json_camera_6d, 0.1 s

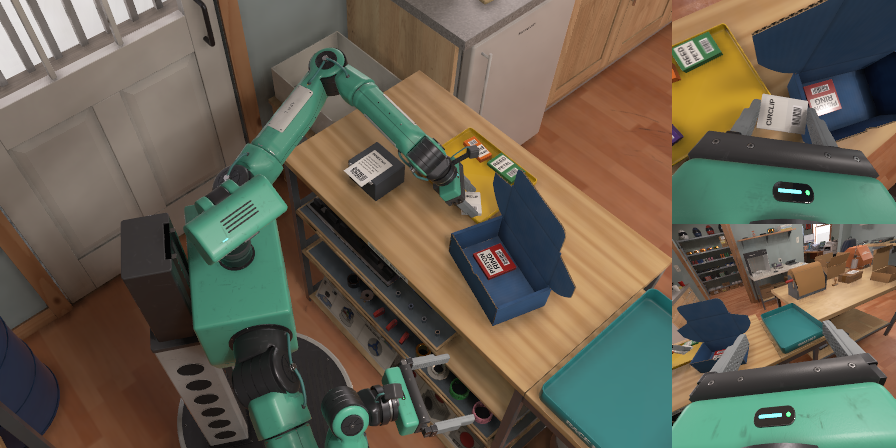R 214 299 1249, 95 -14 26, 27 77 -58, 110. L 346 -59 1760, 63 49 60, -6 80 -59, 67. Base. Camera 2404, -5 -58 -81
{"right": {"position": [0.214, 0.299, 1.249], "rotation": [0.126, -0.621, -0.774, 0.269, 0.772, -0.576], "gripper": 0.110}, "left": {"position": [0.346, -0.059, 1.760], "rotation": [0.774, -0.338, -0.536, -0.057, 0.805, -0.591], "gripper": 0.067}, "base": [0.000, 0.000, 0.000]}

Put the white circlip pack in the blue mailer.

{"right": {"position": [0.215, 0.299, 1.249], "rotation": [0.124, -0.621, -0.774, 0.269, 0.772, -0.576], "gripper": 0.110}, "left": {"position": [0.366, -0.031, 1.739], "rotation": [0.783, -0.425, -0.454, 0.091, 0.800, -0.592], "gripper": 0.057}, "base": [0.000, 0.000, 0.000]}
